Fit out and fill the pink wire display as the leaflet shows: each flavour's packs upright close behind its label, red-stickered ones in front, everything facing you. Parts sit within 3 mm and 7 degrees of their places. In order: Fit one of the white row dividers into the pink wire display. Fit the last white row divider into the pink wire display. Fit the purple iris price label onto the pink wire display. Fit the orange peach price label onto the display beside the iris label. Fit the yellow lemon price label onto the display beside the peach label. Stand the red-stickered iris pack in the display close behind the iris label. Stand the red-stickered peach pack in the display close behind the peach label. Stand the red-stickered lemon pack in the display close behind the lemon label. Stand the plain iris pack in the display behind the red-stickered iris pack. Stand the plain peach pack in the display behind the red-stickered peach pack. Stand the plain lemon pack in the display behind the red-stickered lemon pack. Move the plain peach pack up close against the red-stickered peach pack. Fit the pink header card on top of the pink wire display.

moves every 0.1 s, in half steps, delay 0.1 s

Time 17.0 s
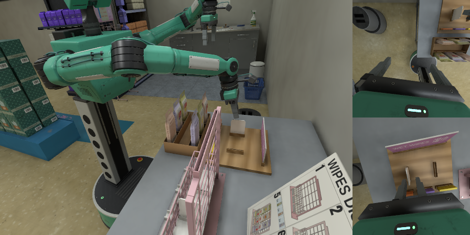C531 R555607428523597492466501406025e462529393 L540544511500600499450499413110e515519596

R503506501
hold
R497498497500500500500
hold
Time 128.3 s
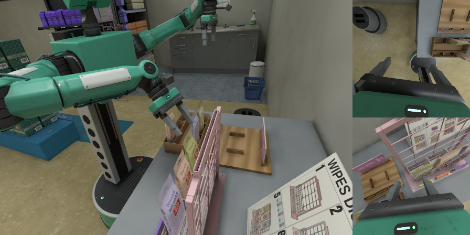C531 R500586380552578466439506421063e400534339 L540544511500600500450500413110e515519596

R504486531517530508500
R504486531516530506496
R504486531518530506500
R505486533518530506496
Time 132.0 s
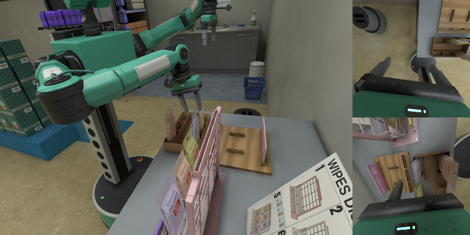C531 R508590415523597493409524533048e429541352 L540544511500600499450499413110e515519596

R498568501
R498566501500498500500
R498550501
R496532500
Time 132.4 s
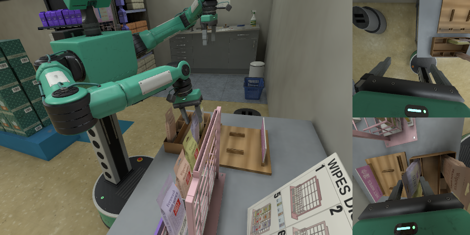C531 R509604415523597493408524532048e430548353 L540544511500600499450499413110e515519596

hold
R497502499
R497498499
R497498499500500500464
hold
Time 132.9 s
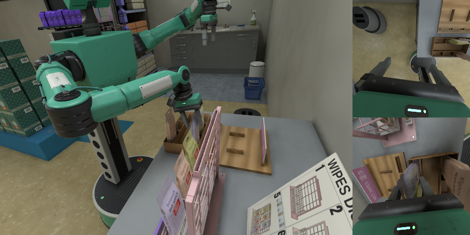C531 R508607415523597493408524532048e429550353 L540544511500600499450499413110e515519596

R497498499
hold
hold
hold
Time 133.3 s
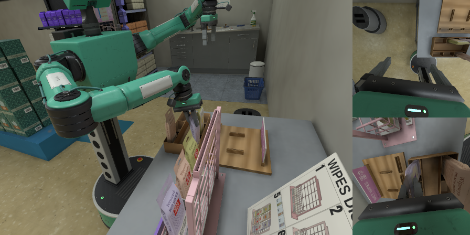C531 R508607415523597493408524532014e429550353 L540544511500600499450499413110e515519596

hold
hold
hold
hold
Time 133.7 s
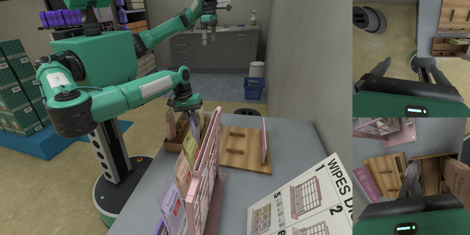C531 R508607415523597493408524532014e429550353 L540544511500600499450499413110e515519596

hold
hold
hold
hold
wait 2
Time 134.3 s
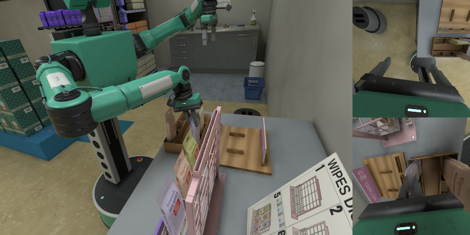C531 R508607415523597493408524532014e429550353 L540544511500600499450499413110e515519596

hold
hold
hold
hold
hold
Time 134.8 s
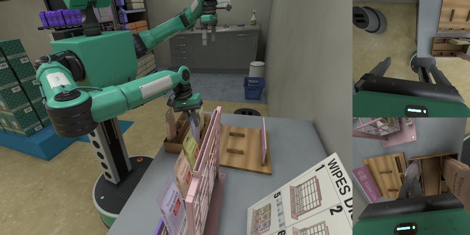C531 R508607415523597493408524532014e429550353 L540544511500600499450499413110e515519596

hold
hold
R497486499e499488498
R497468499
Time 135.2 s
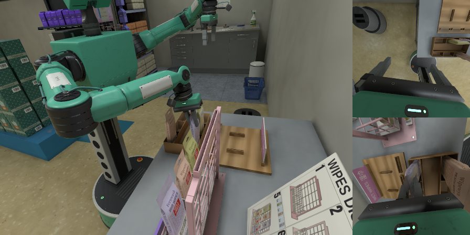C531 R508607415523597493408524532014e429550353 L540544511500600499450499413110e515519596

R498440501
R498416501
R501402493
R508400483
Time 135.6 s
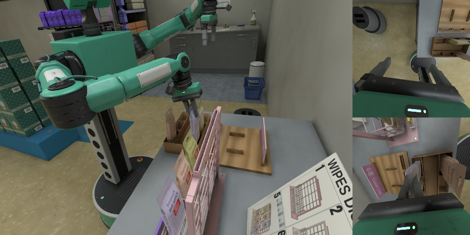C531 R509593415523597493408524532014e430544353 L540544511500600499450499413110e515519596

R517406462499502498500
R522414440
R521422421499500498500
R515428413
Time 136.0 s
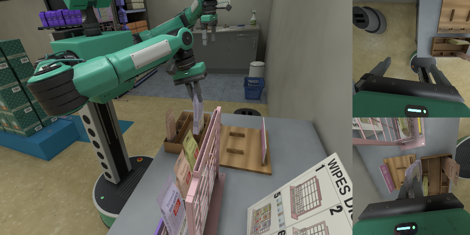C531 R513574406524597492409525532014e428534352 L540544511500600499450499413110e515519596

R505436406500500496500
R496444404
R488450401498500496500
R483454399
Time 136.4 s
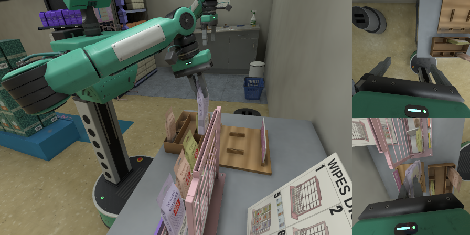C531 R515563388526596493409527532014e420530348 L540544511500600499450499413110e515519596

R477462395
R470468395499500498500
R466474395498500496500e450494480
R464478396
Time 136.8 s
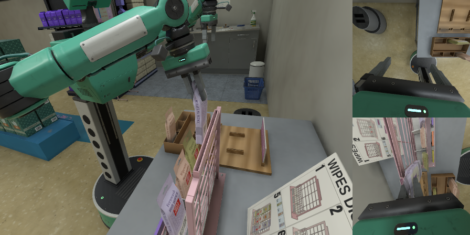C531 R510554363527596492410528532014e410529343 L540544511500600499450499413110e515519596

R462486397
R462494397498500496500
R460504397
R460510397
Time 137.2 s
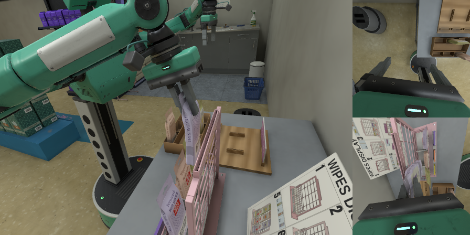C531 R502552340530595491410531532014e398529339 L540544511500600499450499413110e515519596

R463520403497502499500
R467528414
R476532439
R486532462
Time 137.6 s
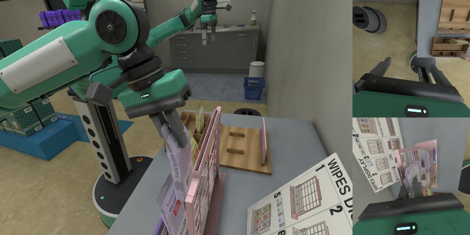C531 R495557320530595490411532532014e390533337 L540544511500600500450500413110e515519596

R494544485
R497552497
R498548501
R499534503
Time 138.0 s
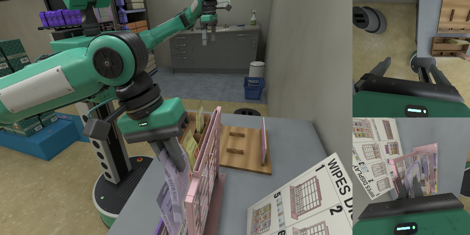C531 R494567317530595490411532532014e387537336 L540544511500600500450500413110e515519596

R497516503
hold
R498496501
hold
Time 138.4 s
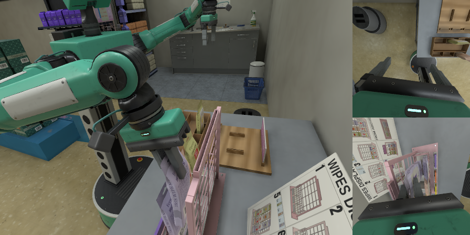C531 R494571317530595490411532532014e386539336 L540544511500600500450500413110e515519596

hold
hold
hold
hold
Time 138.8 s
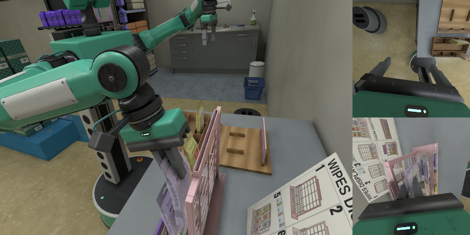C531 R494571317530595490411532532014e387539336 L540544511500600500450500413110e515519596

hold
hold
R499498503
R498498505
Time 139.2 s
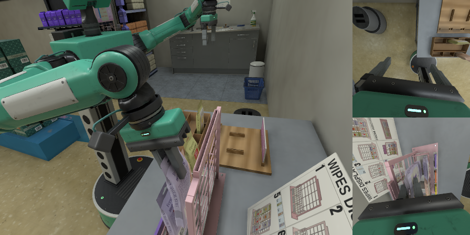C531 R494571317530595490411532532014e387539336 L540544511500600500450500413110e515519596

hold
hold
hold
hold
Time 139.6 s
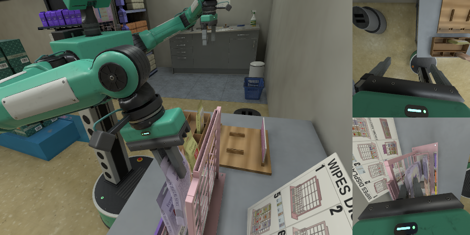C531 R494571317530595490411532532014e387539336 L540544511500600500450500413110e515519596

hold
hold
hold
hold
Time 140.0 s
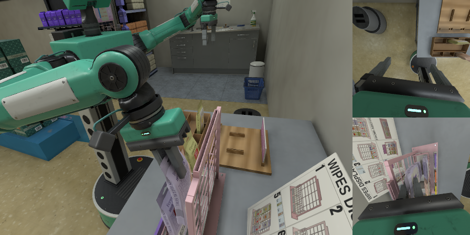C531 R494571317530595490411532532014e387539336 L540544511500600500450500413110e515519596

hold
hold
hold
hold
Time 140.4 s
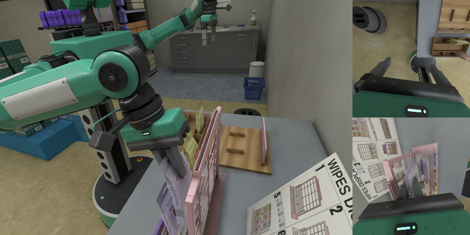C531 R494571317530595490411532532014e387539336 L540544511500600500450500413110e515519596

hold
hold
hold
R499504498497498499500
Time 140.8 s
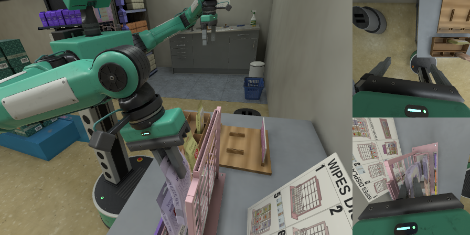C531 R494571317530595490411532532014e387539336 L540544511500600500450500413110e515519596

R500514496493498499500
R499532494491500499500e502504499
R499550494489500500500
R499570498
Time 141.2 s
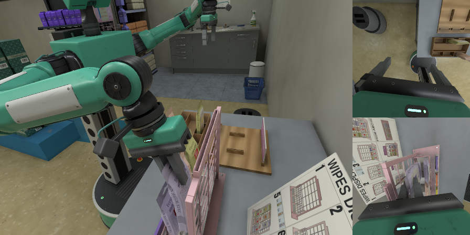C531 R495575316531594487411533530014e386540336 L540544511500600500450500413110e515519596

R499584503
R499578503
R499562503
R499542503
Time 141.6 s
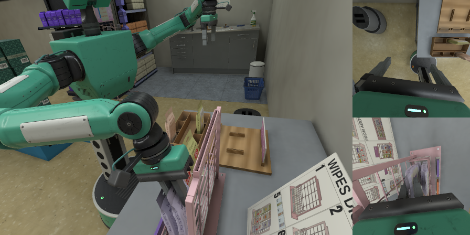C531 R495593316530594484411534529014e385545335 L540544511500600500450500413110e515519596

R499526503
R499512503
hold
hold
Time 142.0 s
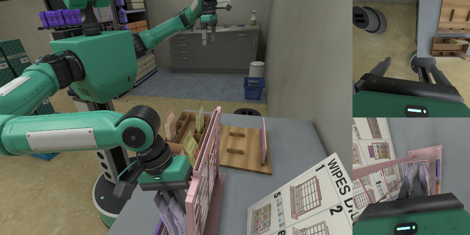C531 R495598316531594484411534529014e384548335 L540544511500600500450500413110e515519596

hold
R498496501500500500512
hold
hold
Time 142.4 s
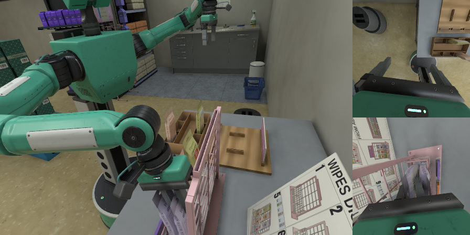C531 R495598316531594484411534529026e384548335 L540544511500600500450500413110e515519596

hold
hold
hold
hold
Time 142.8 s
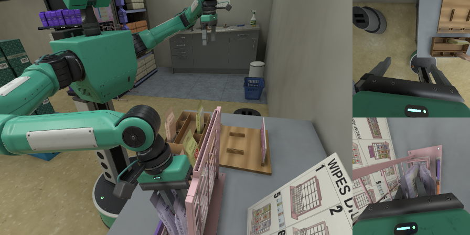C531 R495598316531594484411534529026e385548335 L540544511500600500450500413110e515519596

hold
hold
hold
R496488502
R496474502
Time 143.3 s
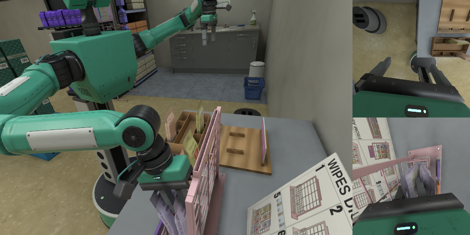C531 R495598316530594484411534529026e385548335 L540544511500600500450500413110e515519596

R498462501
R499456503500500500508
R499446503
R498440505500500500507
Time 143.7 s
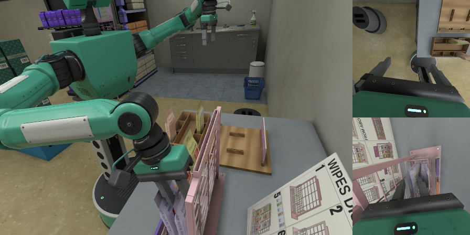C531 R495591316530594484411534529034e385546335 L540544511500600500450500413110e515519596

R494448516
R490458533500500500507
R487466560
R482468586e491484499
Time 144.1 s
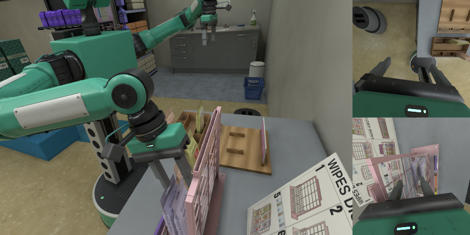C531 R494580321530594484411534529048e384542335 L540544511500600500450500413110e515519596

R481472604503500501500e498482501
R482476610505500502500
R485482613505500502500
R486486615503500503500
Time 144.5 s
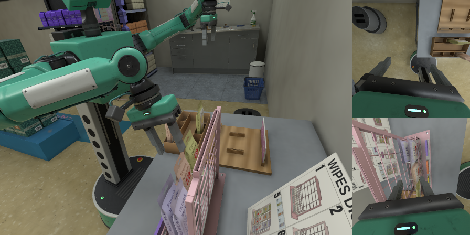C531 R490574343530594486410533530048e382539335 L540544511500600500451500413110e515520596

R487492617503500503500
R489494616505500502500
R491496615505500502500
R491500615505500502500e548488510
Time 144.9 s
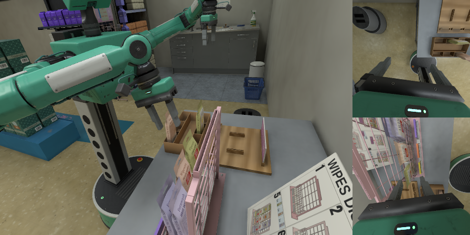C531 R488573367528595488410530531048e387538336 L540544511500600500450500413110e515519596

R491504615503500503500
R491508615503498503500
R491514615505498502500
R490518613505500502500
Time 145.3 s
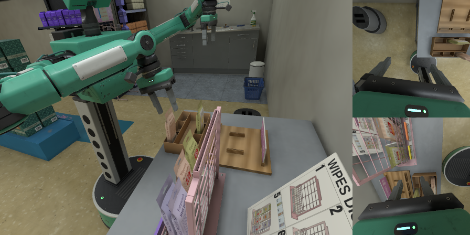C531 R486574392526596490409528531048e398536338 L540544511500600500450499413110e515519596

R489522611503500503500
R489528607503500503500e574500531
R489532596e568502532
R488534579503500501500
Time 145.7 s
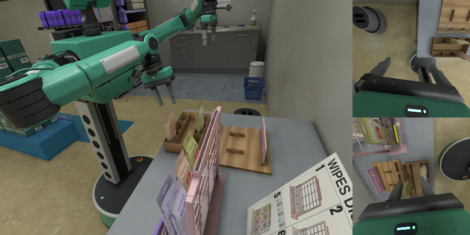C531 R484580415524597492409525532048e413536344 L540544511500600500450500413110e515519596

R492530547
R493524520
R495512504
hold
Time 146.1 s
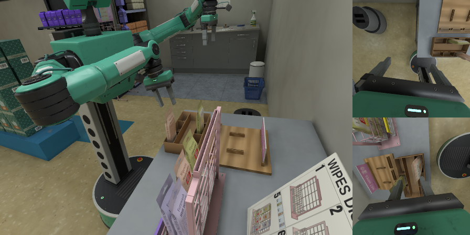C531 R483586424523597493409525532048e422538348 L540544511500600499450499413110e515519596

hold
hold
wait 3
R498498496
hold
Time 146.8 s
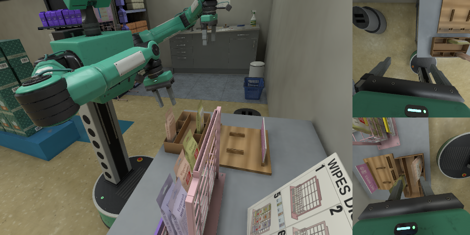C531 R483586424523597493408525532048e422538348 L540544511500600499450499413110e515519596

R497500499
hold
hold
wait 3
R496508500
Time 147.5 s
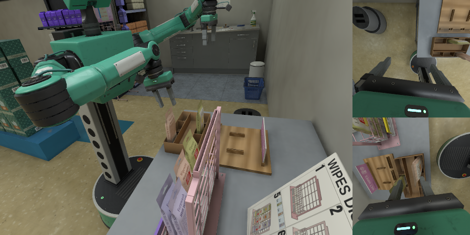C531 R483586424523597493409525532048e422538348 L540544511500600499450499413110e515519596

R496522500
R496544500
R495562498
R495572498
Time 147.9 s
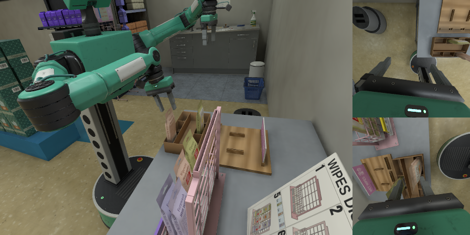C531 R483593424523597493408524532048e422541348 L540544511500600499450499413110e515519596

R496568500
R496550502
R496532502
R498514501
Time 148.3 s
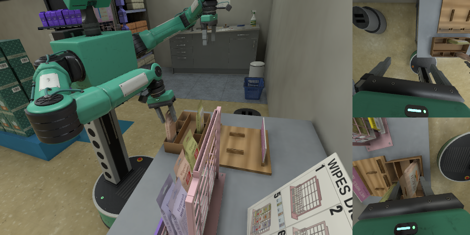C531 R482606424523597493409524532048e421550348 L540544511500600499450499413110e515519596

hold
hold
R497498499500500500464
hold
hold
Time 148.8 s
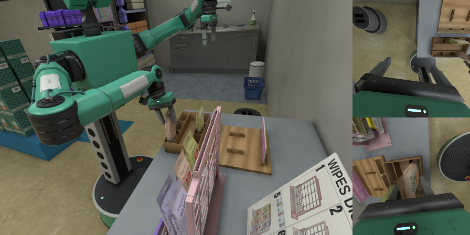C531 R482607424523597493409524532045e422551348 L540544511500600499450499413110e515519596

hold
hold
hold
hold
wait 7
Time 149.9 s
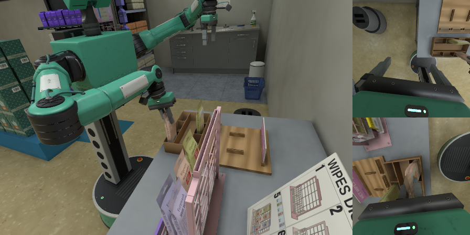C531 R482607424523597493409524532014e421551348 L540544511500600499450499413110e515519596

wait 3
R497486499
R497470499e499480498
R498446501e502466499
R498428501e502458499 Le502500495
